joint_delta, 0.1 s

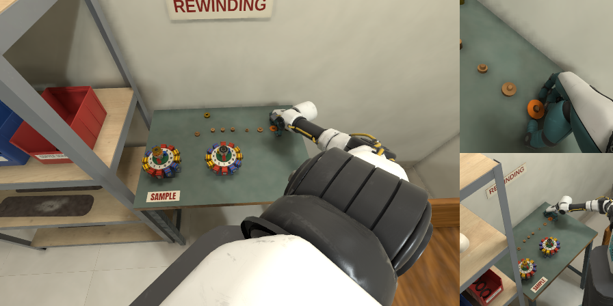R joints -9 53 67 56 -30 16, 348 -641 803, 7 12 -99, 85 -52 0, 27, tips 16 17 107, 16 75 107, 6 44 73, -10 40 65, -22 39 59. Torso joints 436. Base. Head -45 55. Camera 42 -57 1528, 40 -40 -82, -71 -71 0

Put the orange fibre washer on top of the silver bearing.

R503497496498500497501t500500499i500501500m500500501r500500501l500500501 B500500500
